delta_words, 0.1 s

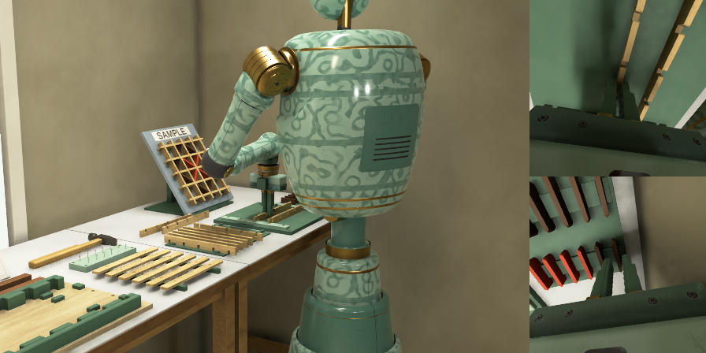R 229 523 2416, 4 100 8, 49 -9 86, 16. L 11 539 2131, -1 100 0, 86 0 -50, 6. Base. Camera 569, 0 20 98, 100 0 0

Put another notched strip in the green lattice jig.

R right 0 L down 2 tipaway 0 close 6 B500500500
